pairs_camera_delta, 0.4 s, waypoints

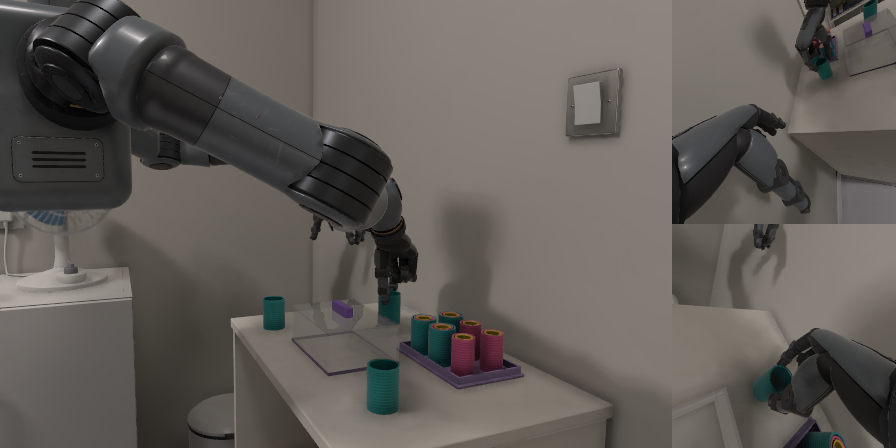R 109 136 1018, -1 99 11, 50 -9 86, 24, tips 16 17 123, 26 70 125, 6 44 72, -13 40 64. L -6 33 1305, -1 99 11, -86 -7 50, 96, tips 17 13 122, 29 -106 123, 6 -107 125, -18 -107 121. Camera 319, 1 -99 -10

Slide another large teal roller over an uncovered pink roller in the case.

R: position x=+45 y=-44 z=-61 rotation rx=+0.0 ry=+0.5 rz=+0.1 grip=-15 thumb thumb_x=+3 thumb_y=+12 thumb_z=-1 index index_x=-1 index_y=-12 index_z=-3 middle middle_x=+0 middle_y=+0 middle_z=-4 ring ring_x=+0 ring_y=+0 ring_z=-4 | L: position x=+0 y=+0 z=-1
